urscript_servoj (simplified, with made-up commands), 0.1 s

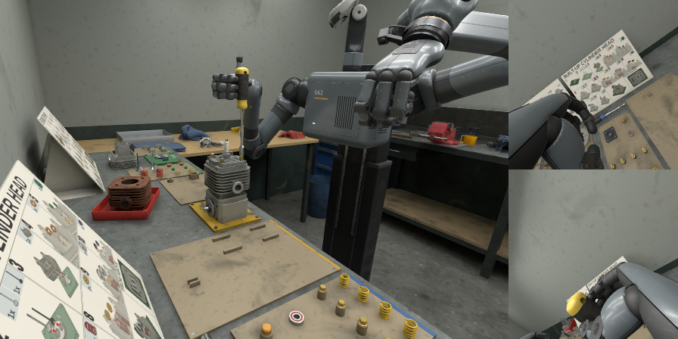R joints 19 27 -12 137 49 -50 91, 521 -22 379, 4 100 -1, 100 -4 0, 25, tips 17 25 123, 25 66 125, 6 66 124, -14 65 121. L joints 61 111 -46 121 93 -62 36, 539 374 318, 0 0 -100, -100 0 0, 6, tips 17 -30 108, 25 -62 109, 6 -44 75, -13 -40 66. Torso joints 673. Base. Camera 977 584 379, -62 -73 -29, -77 64 4
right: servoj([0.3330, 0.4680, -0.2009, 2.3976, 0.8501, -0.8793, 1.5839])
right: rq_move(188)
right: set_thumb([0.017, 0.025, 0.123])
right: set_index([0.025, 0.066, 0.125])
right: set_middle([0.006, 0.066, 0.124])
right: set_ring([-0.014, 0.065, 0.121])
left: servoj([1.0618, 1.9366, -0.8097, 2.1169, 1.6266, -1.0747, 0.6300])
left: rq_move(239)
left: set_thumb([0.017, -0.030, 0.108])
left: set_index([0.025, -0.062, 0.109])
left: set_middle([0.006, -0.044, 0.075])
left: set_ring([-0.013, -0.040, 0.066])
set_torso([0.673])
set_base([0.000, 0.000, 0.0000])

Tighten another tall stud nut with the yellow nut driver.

right: servoj([0.3554, 0.4422, -0.2236, 2.3996, 0.7425, -0.9290, 1.6678])
right: rq_move(227)
right: set_thumb([0.024, 0.070, 0.102])
right: set_index([0.023, 0.039, 0.114])
right: set_middle([0.006, 0.052, 0.119])
right: set_ring([-0.014, 0.058, 0.119])
left: servoj([1.0619, 1.9377, -0.8096, 2.1176, 1.6271, -1.0743, 0.6301])
left: set_thumb([0.017, -0.031, 0.108])
left: set_middle([0.006, -0.043, 0.074])
set_base([0.000, 0.000, 0.0001])
